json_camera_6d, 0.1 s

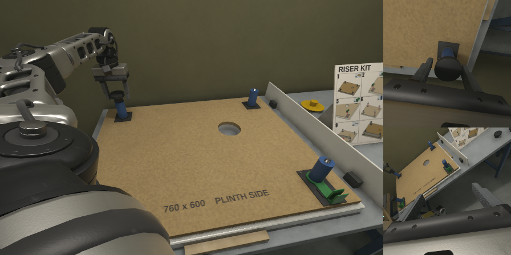R 362 149 -35, 0 -4 100, 96 27 1, 110. L -289 -123 692, 0 79 62, -100 5 -6, 63. Base. Head 50 38. Camera 1233, 0 -79 -62
{"right": {"position": [0.362, 0.149, -0.035], "rotation": [0.274, -0.961, -0.040, 0.962, 0.273, 0.011], "gripper": 0.110}, "left": {"position": [-0.289, -0.123, 0.692], "rotation": [0.078, 0.617, -0.783, -0.997, 0.047, -0.063], "gripper": 0.063}, "base": [0.000, 0.000, 0.000], "head": [0.872, 0.664]}

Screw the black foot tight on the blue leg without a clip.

{"right": {"position": [0.362, 0.149, -0.035], "rotation": [0.274, -0.961, -0.040, 0.962, 0.273, 0.011], "gripper": 0.110}, "left": {"position": [-0.290, -0.123, 0.692], "rotation": [0.165, 0.610, -0.775, -0.986, 0.100, -0.131], "gripper": 0.063}, "base": [0.000, 0.000, 0.000], "head": [0.872, 0.664]}
